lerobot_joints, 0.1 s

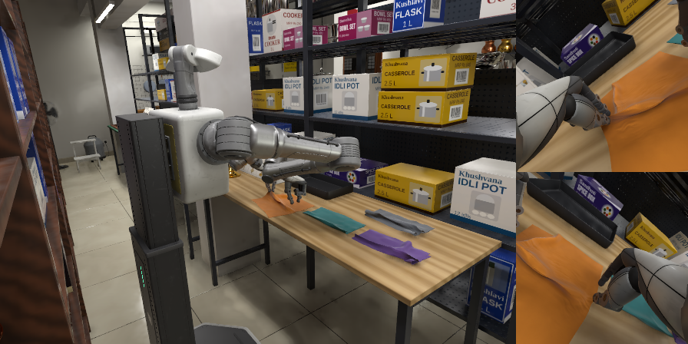R joints 73 27 -98 120 31 -91 121, 521 40 55, 0 0 -100, 100 -6 0, 8, tips 16 34 134, 17 68 136, 7 47 78, -11 43 69. L joints 48 71 -83 132 17 -64 90, 533 250 50, 0 0 -100, -100 6 0, 0, tips 17 -44 135, 25 -58 137, 7 -48 68, -11 -46 60. Torso joints 728. Base. Camera -341 -1040 597, 51 81 -28, 84 -54 -6
{"right_j1.pos": 73.4, "right_j2.pos": 27.1, "right_j3.pos": -97.7, "right_j4.pos": 120.5, "right_j5.pos": 31.1, "right_j6.pos": -91.5, "right_j7.pos": 120.6, "right_grip.pos": 7, "right_thumb_x.pos": 15.8, "right_thumb_y.pos": 33.7, "right_thumb_z.pos": 134.1, "right_index_x.pos": 17.1, "right_index_y.pos": 68.1, "right_index_z.pos": 135.8, "right_middle_x.pos": 6.6, "right_middle_y.pos": 47.1, "right_middle_z.pos": 78.3, "right_ring_x.pos": -10.8, "right_ring_y.pos": 43.4, "right_ring_z.pos": 69.3, "left_j1.pos": 48.1, "left_j2.pos": 70.7, "left_j3.pos": -83.3, "left_j4.pos": 131.6, "left_j5.pos": 17.0, "left_j6.pos": -64.1, "left_j7.pos": 90.4, "left_grip.pos": 0, "left_thumb_x.pos": 17.4, "left_thumb_y.pos": -44.2, "left_thumb_z.pos": 135.3, "left_index_x.pos": 24.6, "left_index_y.pos": -57.8, "left_index_z.pos": 136.8, "left_middle_x.pos": 7.2, "left_middle_y.pos": -48.4, "left_middle_z.pos": 67.7, "left_ring_x.pos": -11.0, "left_ring_y.pos": -46.2, "left_ring_z.pos": 59.9, "t1.pos": 728.4, "forward.pos": 0.0, "left.pos": 0.0, "turn_left.pos": 0.0}

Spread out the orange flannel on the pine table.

{"right_j1.pos": 73.4, "right_j2.pos": 27.1, "right_j3.pos": -97.7, "right_j4.pos": 120.1, "right_j5.pos": 31.0, "right_j6.pos": -91.2, "right_j7.pos": 120.4, "right_grip.pos": 20, "right_thumb_x.pos": 14.8, "right_thumb_y.pos": 25.7, "right_thumb_z.pos": 134.1, "right_index_x.pos": 15.8, "right_index_y.pos": 76.9, "right_index_z.pos": 135.8, "right_middle_x.pos": 6.6, "right_middle_y.pos": 47.1, "right_middle_z.pos": 80.3, "right_ring_x.pos": -10.8, "right_ring_y.pos": 43.4, "right_ring_z.pos": 70.9, "left_j1.pos": 47.3, "left_j2.pos": 70.2, "left_j3.pos": -83.5, "left_j4.pos": 130.9, "left_j5.pos": 16.0, "left_j6.pos": -63.8, "left_j7.pos": 90.6, "left_grip.pos": 0, "left_thumb_x.pos": 19.2, "left_thumb_y.pos": -61.3, "left_thumb_z.pos": 128.8, "left_index_x.pos": 20.5, "left_index_y.pos": -38.4, "left_index_z.pos": 128.6, "left_middle_x.pos": 7.2, "left_middle_y.pos": -48.3, "left_middle_z.pos": 67.4, "left_ring_x.pos": -11.0, "left_ring_y.pos": -45.3, "left_ring_z.pos": 60.5, "t1.pos": 728.4, "forward.pos": 0.0, "left.pos": -0.2, "turn_left.pos": 0.0}
